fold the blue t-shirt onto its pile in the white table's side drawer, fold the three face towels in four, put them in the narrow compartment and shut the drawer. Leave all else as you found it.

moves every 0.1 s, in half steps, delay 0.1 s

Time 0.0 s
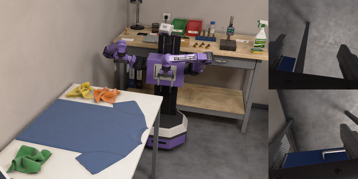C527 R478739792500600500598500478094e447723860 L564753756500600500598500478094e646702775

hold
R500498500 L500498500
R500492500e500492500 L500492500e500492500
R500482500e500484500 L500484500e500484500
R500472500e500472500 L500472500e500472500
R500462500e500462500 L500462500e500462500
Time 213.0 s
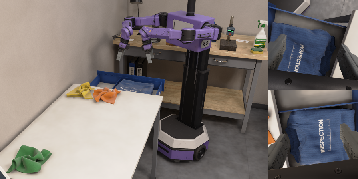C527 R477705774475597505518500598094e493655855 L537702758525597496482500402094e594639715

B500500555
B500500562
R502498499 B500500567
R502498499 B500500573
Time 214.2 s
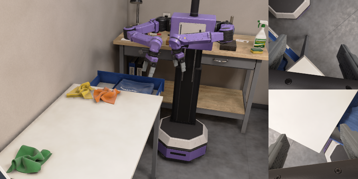C527 R532705697477597489456500590094e497655771 L590702720523597511544500410094e661639720

B500500592
B500500591
B500500588
B500500585
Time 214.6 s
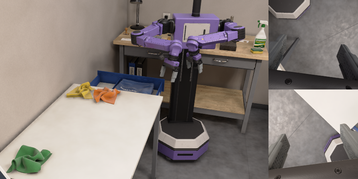C527 R565705679480597483435500576094e512655742 L616702716519597517565500424094e684639733

L500500500 B500500581
B500500577
R498498501 B500500572
B500500568
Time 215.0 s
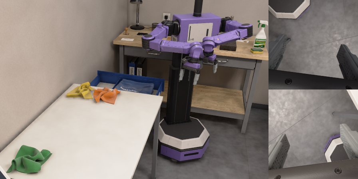C527 R597705670484597480420500560094e531655721 L638702717515597520580500440094e701639749

B500500562
B500500555
B500500548
L498500501 B500500541
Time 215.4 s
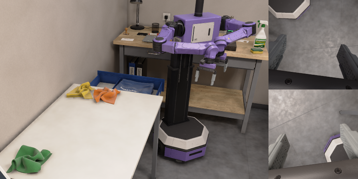C527 R620705669488597477412500547094e547655708 L654702721512597523588500453094e711639763

B500500533
R498500499 B500500525
L498500499 B500500518
R494500500 L496500499 B500500510
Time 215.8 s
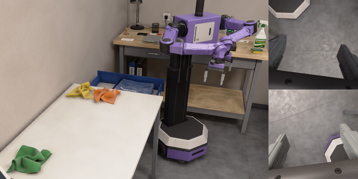C527 R632705669489597476408500540094e556655703 L661702724510597523592500460094e715639770

R496500501 B502500503
B506500497
B513500492
B521500487
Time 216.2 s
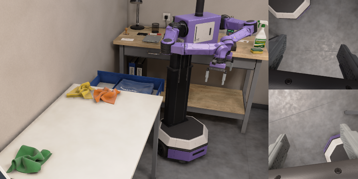C527 R632704668490597476408500540094e557655701 L661702723510597523592500460094e716639768

B528500484
B535499480
B542499476
B548499473
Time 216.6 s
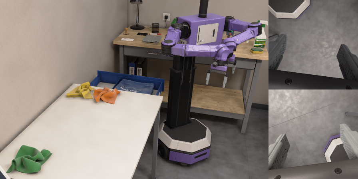C527 R630704655488597477411500545094e557655693 L663702709511597523589500455094e719639751

R499502498 L499500498 B554499472
B559498468
B564498465
R499502498 B568498463
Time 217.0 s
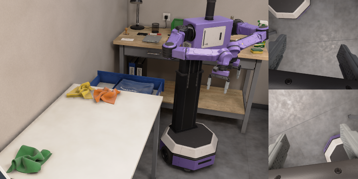C527 R627705635486597478415500552094e557655679 L664702685513597522585500448094e724639723

B572497461
B575497459
B578497458
B579497459
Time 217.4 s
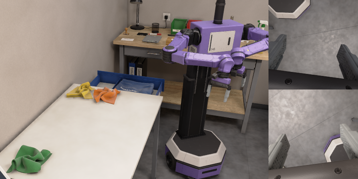C527 R620705609484597480421500561094e555655661 L662702655515597520579500439094e726639686

B580497456
B580497457
B579497457
B578497458
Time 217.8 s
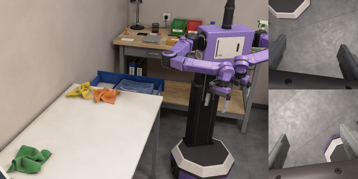C527 R609705582482597482429500571094e551655641 L657702623518597518571500430094e724639646

B576497459
B573497461
B570497462
B566497465
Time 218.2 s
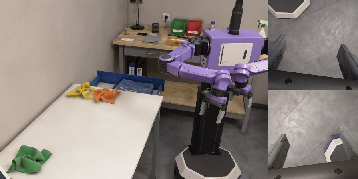C527 R596705559480597484437500578094e545655624 L648702594520597516563500422094e717639609

B562498467
B556498471
B551498474
B544499476
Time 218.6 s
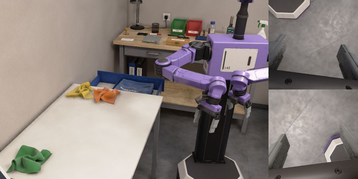C527 R584705541478597486445500583094e540655611 L639702571521597514555500417094e709639581

B538499481
B531499484
R503498503 L503498503 B524499487
B516499492
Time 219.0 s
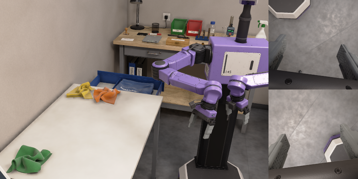C527 R577705532478597487449500586094e536655604 L633702559522597513551500414094e704639565

B509499496
B504499496
R501496502 B502499493
B504499486
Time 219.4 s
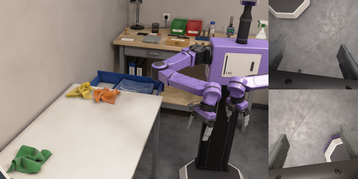C527 R576705530477597487449500586094e535655602 L633702557522597513551500414094e703639562

B506499479
R496502499 L496502499501500498500 B509499473
R496502499 B511499468
B514499463
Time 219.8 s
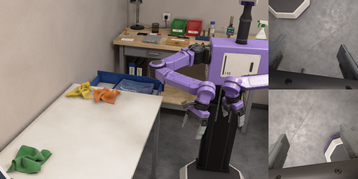C527 R566705533477597489456500590094e531655608 L625702556523597512544500410094e695639556

B516499458
B518499452
L498500499 B519499446
R498500501 B521498440
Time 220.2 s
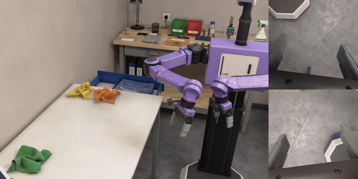C527 R549705539475597492468500595094e524655618 L610702554525597508532500405094e680639545

B523498435
B525498431
B526498429
R500500500500502500500 B528498423
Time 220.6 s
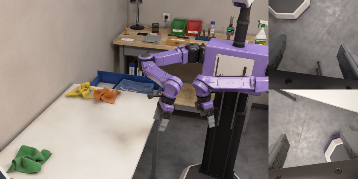C527 R526705553474597497487500599094e517655635 L589702555526597503513500401094e655639533

B529497420
L498500501 B530497417
L498500501500502500500 B530497415
B531497414
